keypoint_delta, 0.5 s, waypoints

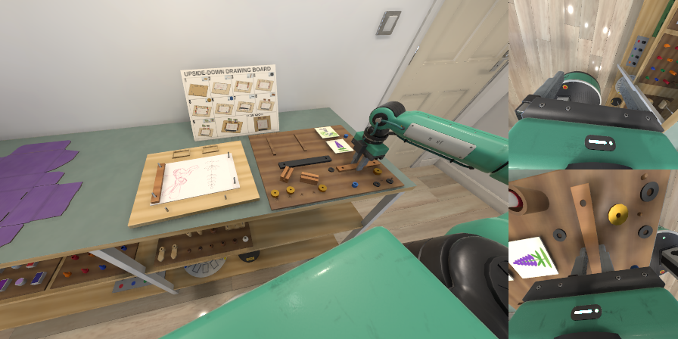R 403 463 477, 0 100 0, 21 0 -98, 23. L -612 442 -181, 1 100 0, -21 0 98, 110. Base. Head -23 46. Camera 486, 0 72 70, 100 0 0

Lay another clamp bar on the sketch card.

R460440499506501477491501521 L500500500 B500500500
